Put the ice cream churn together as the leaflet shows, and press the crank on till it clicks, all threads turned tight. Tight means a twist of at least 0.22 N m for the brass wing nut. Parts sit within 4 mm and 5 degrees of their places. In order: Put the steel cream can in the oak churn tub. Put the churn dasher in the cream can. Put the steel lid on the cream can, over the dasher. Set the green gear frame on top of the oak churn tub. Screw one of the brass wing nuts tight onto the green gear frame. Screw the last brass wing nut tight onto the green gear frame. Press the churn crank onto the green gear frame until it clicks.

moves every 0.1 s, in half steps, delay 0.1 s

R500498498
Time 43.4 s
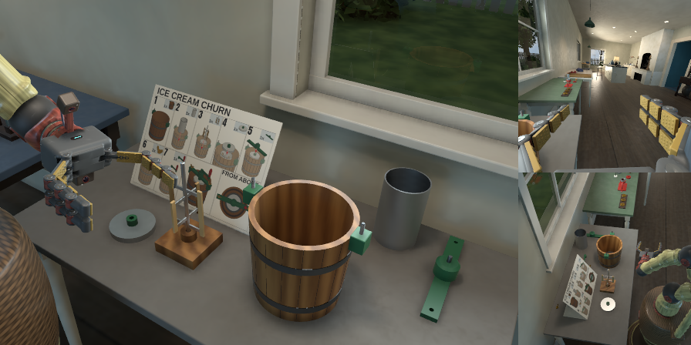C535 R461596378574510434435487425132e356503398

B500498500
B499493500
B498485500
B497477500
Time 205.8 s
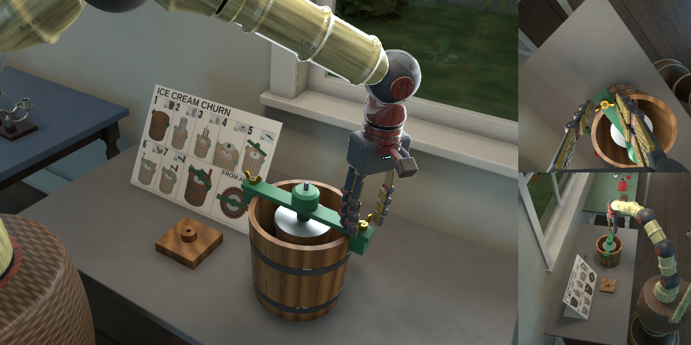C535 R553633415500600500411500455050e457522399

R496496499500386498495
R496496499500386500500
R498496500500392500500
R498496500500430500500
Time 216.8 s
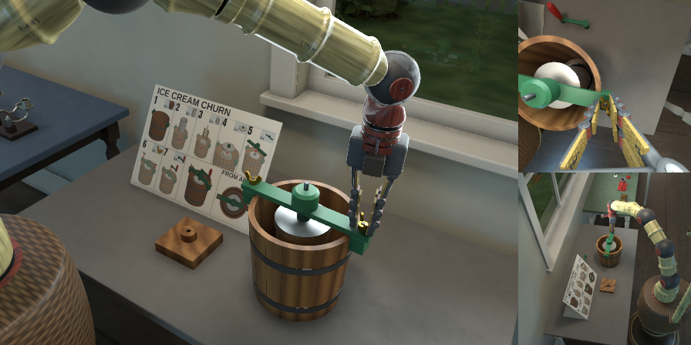C535 R553633415499600501595501468023e457523400

hold
hold
hold
hold
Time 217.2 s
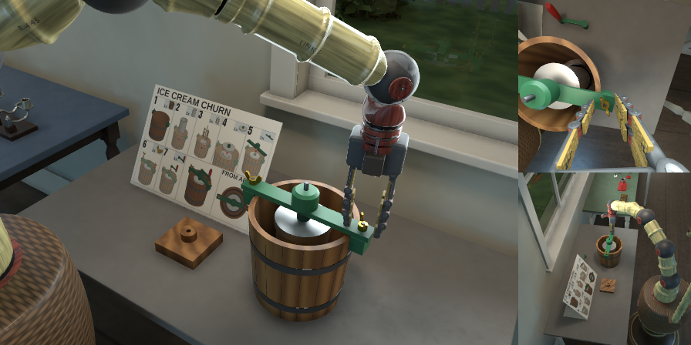C535 R553633415500600500594500467043e457523400

R496496499
hold
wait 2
R498470498
R496446503500498498503
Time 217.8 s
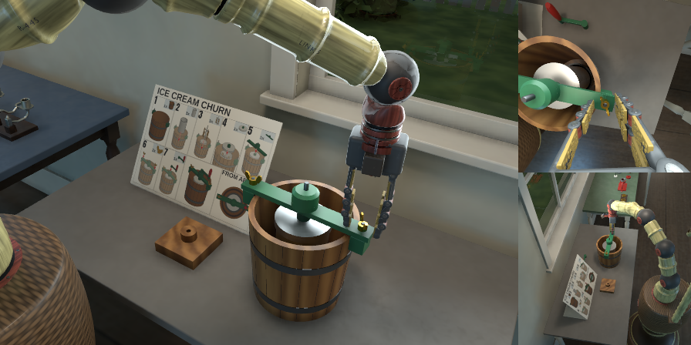C535 R553633415500600500594500467043e456523400

R498434514501492494500
R496446529501484492500
R502464544500476486500
R503484554500468484500
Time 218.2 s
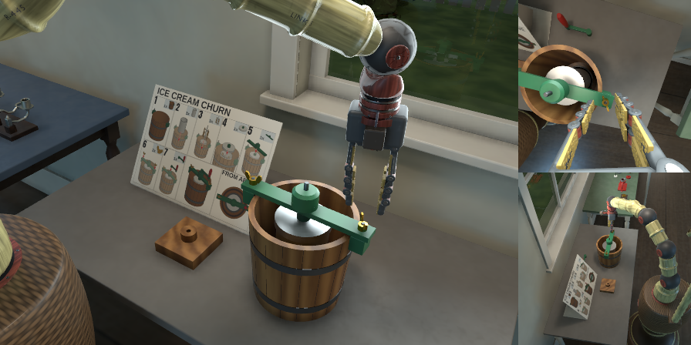C535 R553621419505600501597496475046e452518400

R502496560500466484500
R504498560500464486500
R502502562500464488500
R502508562499464490500
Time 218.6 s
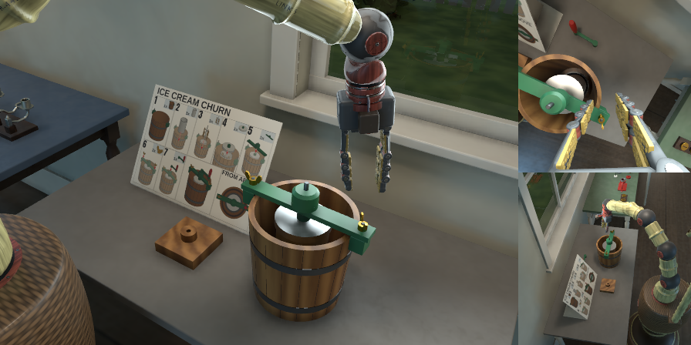C535 R555622433516599504599484503046e448516406

R503512564497462492500
R503514564497462496500
R503514566498462498500
R503518564496462499500
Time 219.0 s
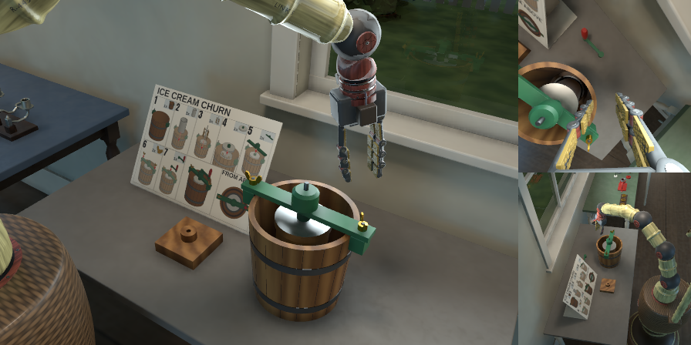C535 R556625445518598506595481527046e449518410

R501522564496462499500
R501526564496462499500
R501534564494462501500
R503548564494464503500
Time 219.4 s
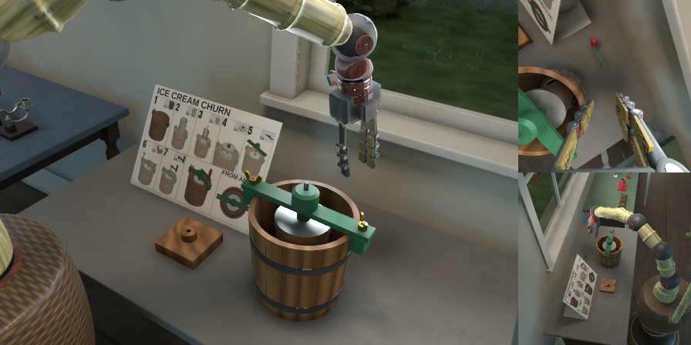C535 R557631461516599506581483556046e454525419

R502568560493466507500
R501584554493468509500
R498592549493470509500
R498594543495474511500
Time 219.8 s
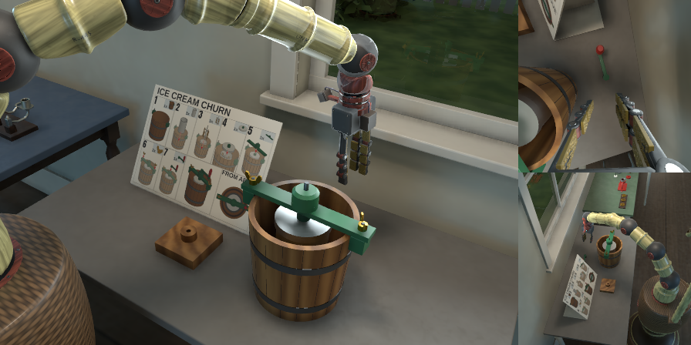C535 R557646472509600504568491572046e461536426

R497586537495478509500
R498578531495482509500
R497564523497486504500
R498552514498490502500
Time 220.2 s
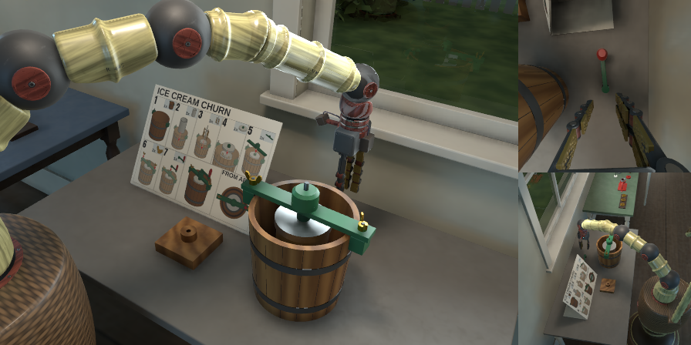C535 R557665479501600501557499582046e469554433

R497542506
R496538503500498500500
R496522501
R498506500
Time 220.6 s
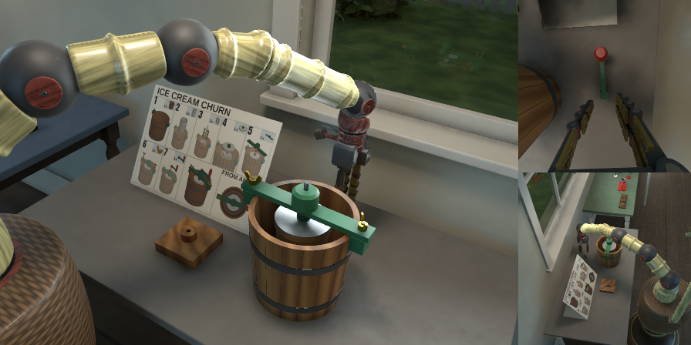C535 R557675481500600500554501584046e471563436

hold
hold
hold
hold
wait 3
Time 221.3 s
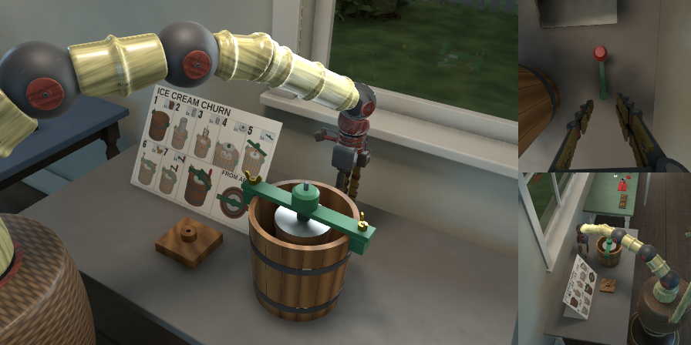C535 R557675481500600500554500584046e471563436

R496512499
R496532497
R496550497500498502500
R497550496
R497542496
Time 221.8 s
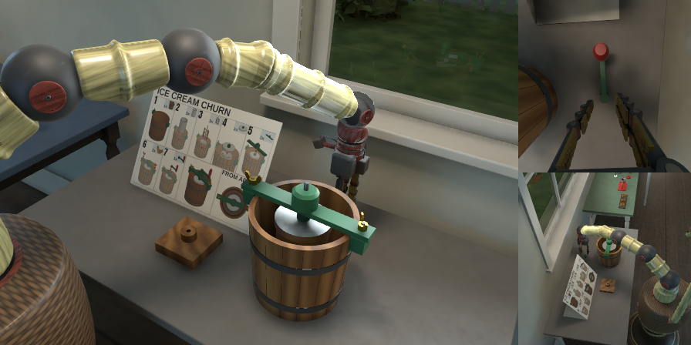C535 R557681481499600500553501585046e472568436

R497530496
R496522499
R496520499
hold
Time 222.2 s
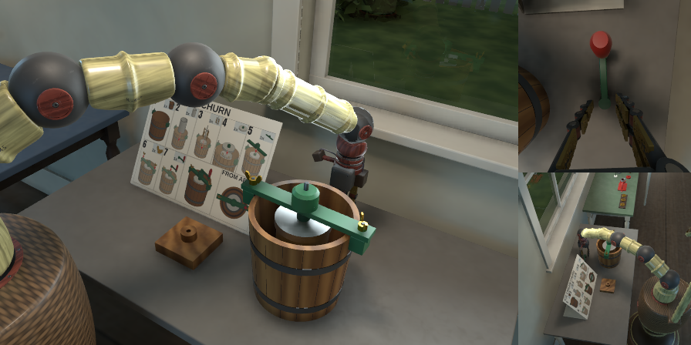C535 R557690480499600500553501585046e474573437

R498502498
hold
R496496499500500500460
R496496499500500500460
R498496500500500498460
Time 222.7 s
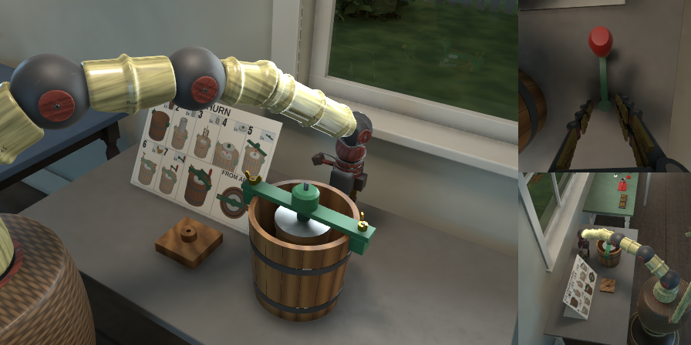C535 R557692480499600500553501585046e474574437

hold
R496494499500500500460
R496494499500500500464
hold
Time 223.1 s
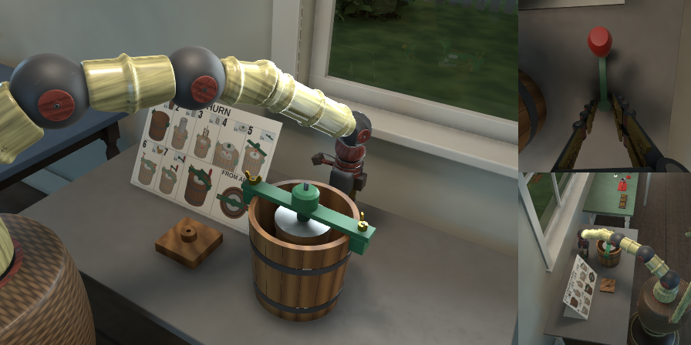C535 R557692481499600500553501585028e474574437

R498496498
hold
hold
hold
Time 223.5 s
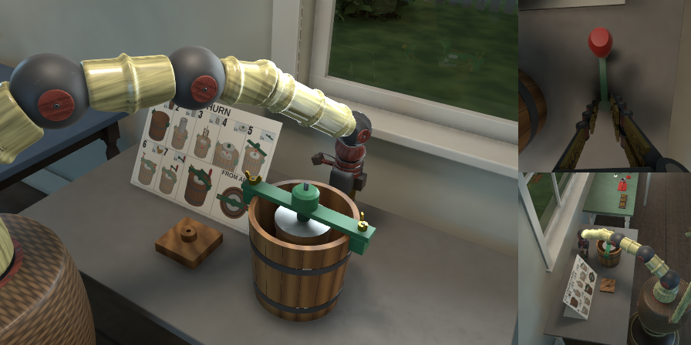C535 R557692480500600500553500585024e474574437

hold
R496470499
R496440497500496500500
R495404493502486498500
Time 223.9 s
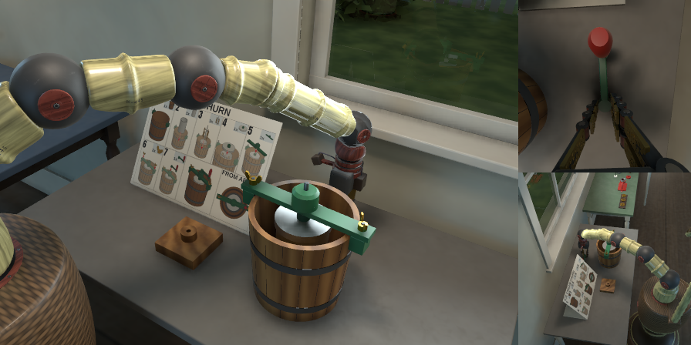C535 R557689480500600500553500585024e473570436

R488390485501476496500
R487382482501470494500
R485382482501468494500
R487386482501468496500
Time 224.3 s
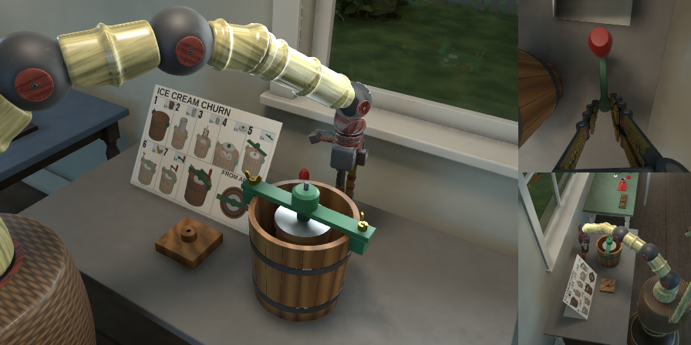C535 R556670478504600501540498592024e468554433

R490386483499468496500
R490384483499468494500
R487386482499468494500
R485392480499466494500
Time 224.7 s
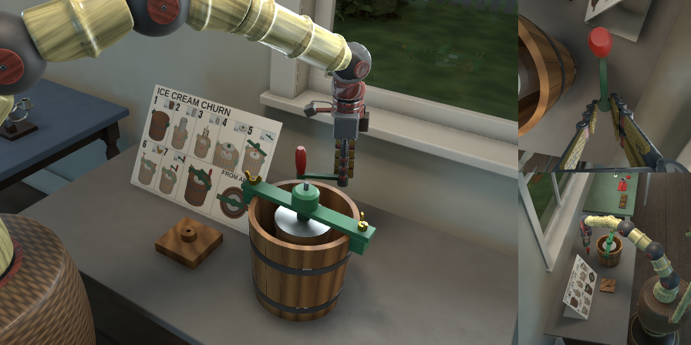C535 R554647474508600503517496598024e461537428

R485402478499462494500
R485416480499462492500
R485426480497462492500
R485438478497464492500
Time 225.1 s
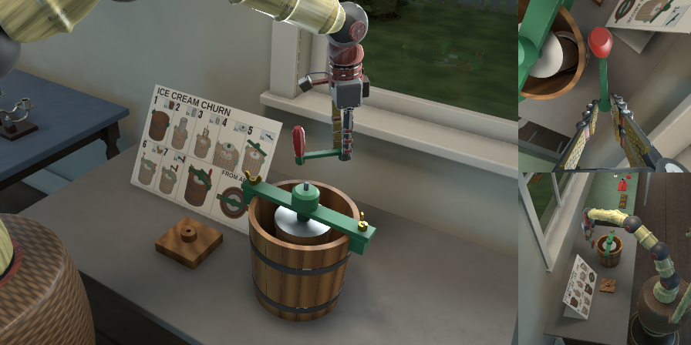C535 R551625470513599506487496599024e450522422

R485444478495464495500
R483452478495462495500
R483458480495462495500
R483466480495462495500
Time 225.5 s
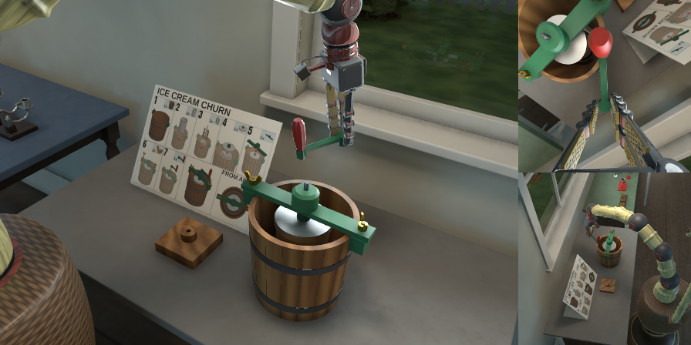C535 R549616466517598507463500593024e445516419

R485470478493464495500
R485474478493464495500
R485478478494462497500
R483480478494462497500
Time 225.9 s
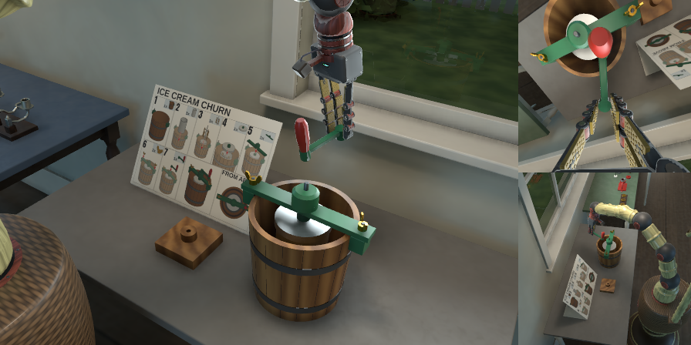C535 R546610462519598508440505580024e440511415

R483484478492464497500
R483488478492464497500
R483490480492462497500
R485492478492462499500
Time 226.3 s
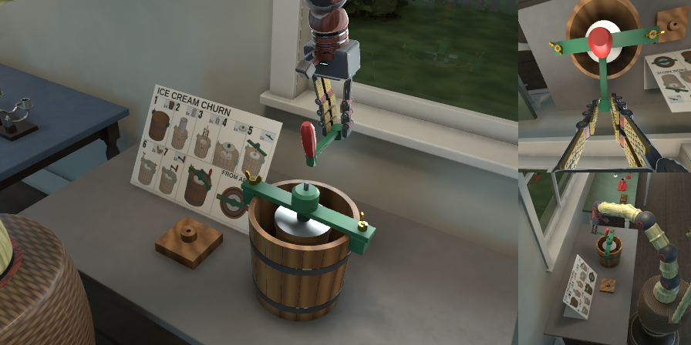C535 R543608457519598508420510560024e437508412

R485492478492462499500
R485494478492464499500
R483492478492464499500
R483490478492462499500
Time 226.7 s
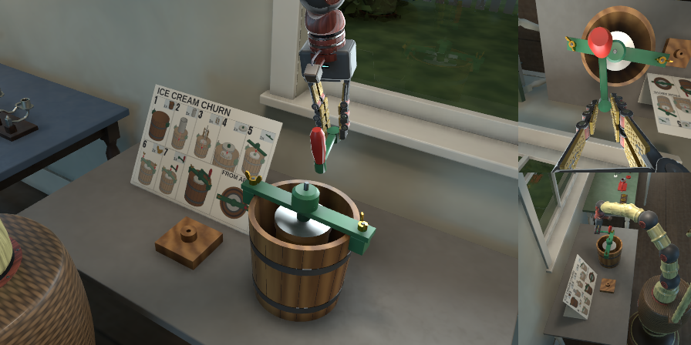C535 R541607452518598508406514532024e434506409

R483492478492462499500
R483494478492462501500
R483494478492462501500
R485492478492462503500
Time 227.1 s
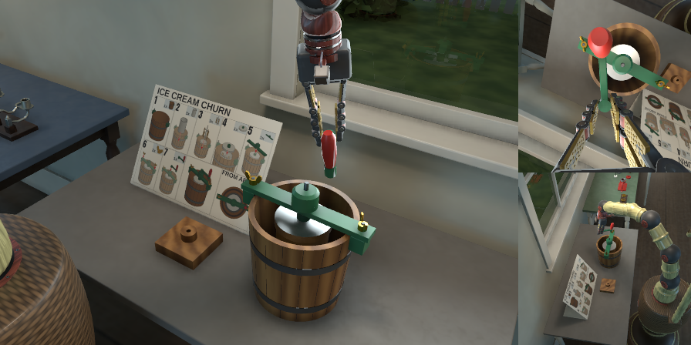C535 R538607448516598508401516507024e433505408

R483492478492462503500
R483492480492462503500
R483494478492464503500
R483494478494464503500
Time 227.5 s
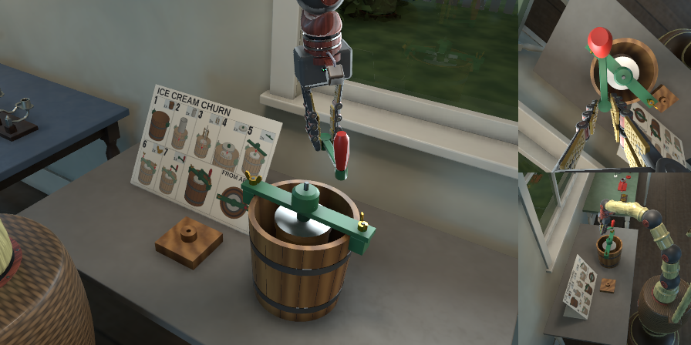C535 R535606444512599507403513478024e432504406

R483494478495462505500
R483492478493462505500
R485492478493462505500
R483494478493462505500
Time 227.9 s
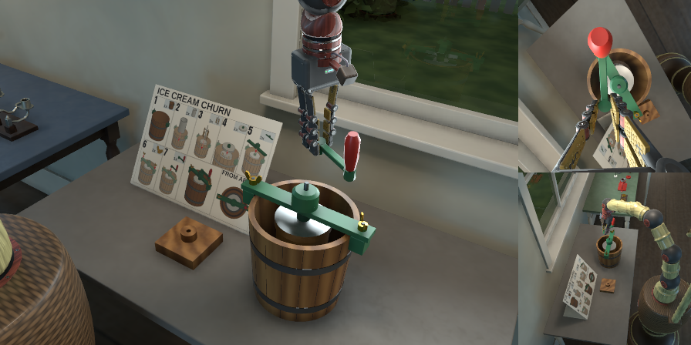C535 R532605440507600506412509453024e432503405

R483494478493462505500
R483494478493464505500
R485496480495464505500
R485506482495468505500
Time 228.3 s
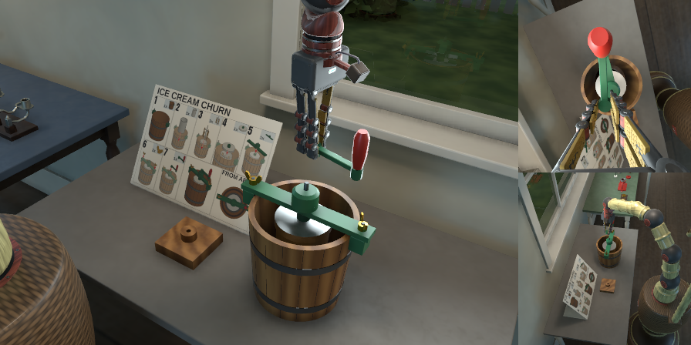C535 R529605435502600503429503430024e432503404

R488516485494474503500
R493526491496486501500
R496528497
R498518498
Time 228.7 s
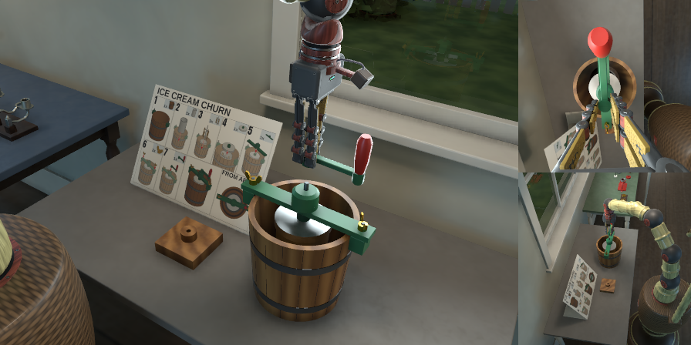C535 R528610432499600500443499418024e433504404

hold
hold
hold
Re500512500
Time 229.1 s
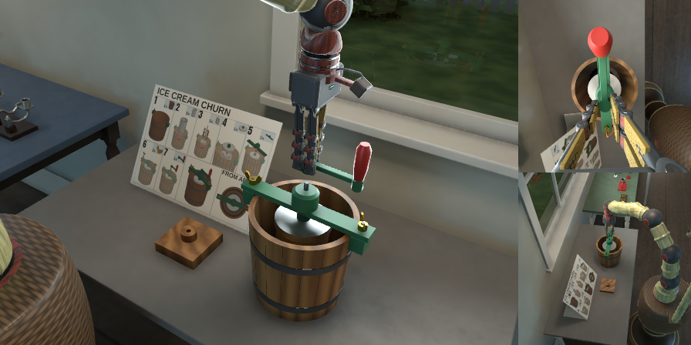C535 R528612432499600500443499418024e433505404

hold
hold
hold
hold
R496514499502498498500
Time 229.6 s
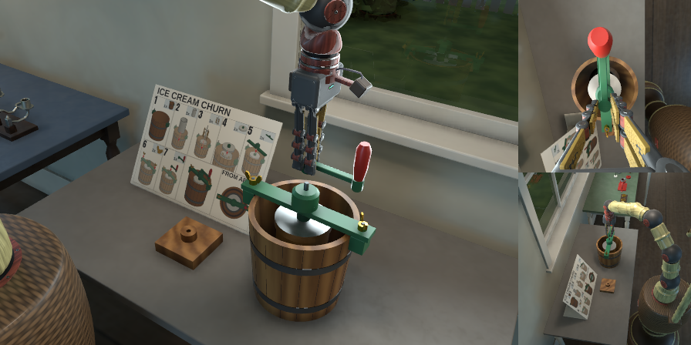C535 R528612432499600500443499418024e433505404

R494530499
R494532499499500496500
R498522500
R496520501500500498500
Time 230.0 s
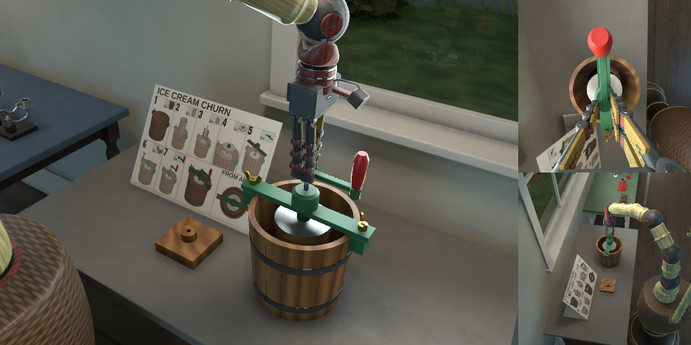C535 R527617432500600500443500418024e434506404

R496522499
R498524500
R498522498
R498520500
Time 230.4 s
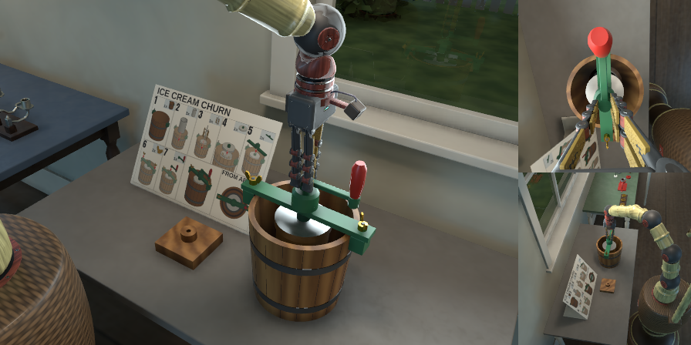C535 R527622432500600500443501418024e435508405

R496528501
R496530501
hold
hold
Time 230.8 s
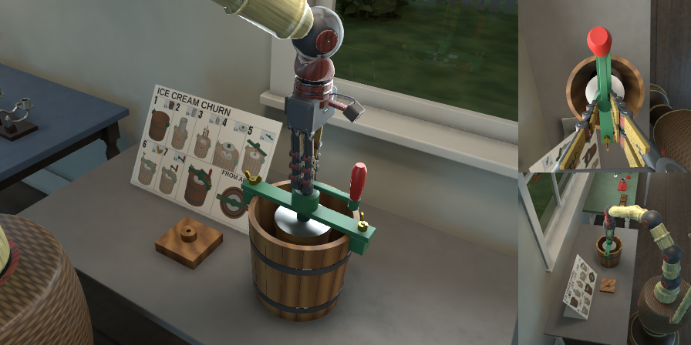C535 R527623432502600500443501418024e436508405

R496518501
R496508501
R496498501
R496492501
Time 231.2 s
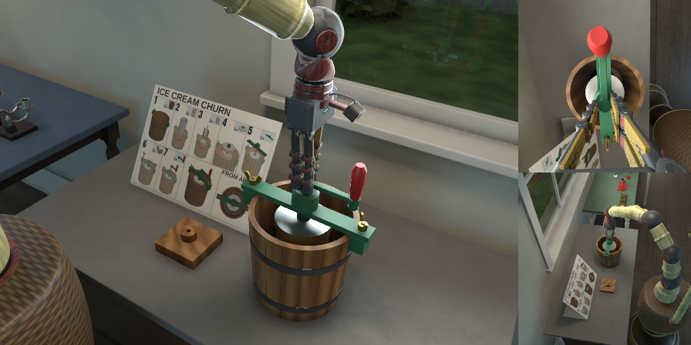C535 R527623432501600500443501418024e436508405

R496490501
hold
hold
R496490501500500500524
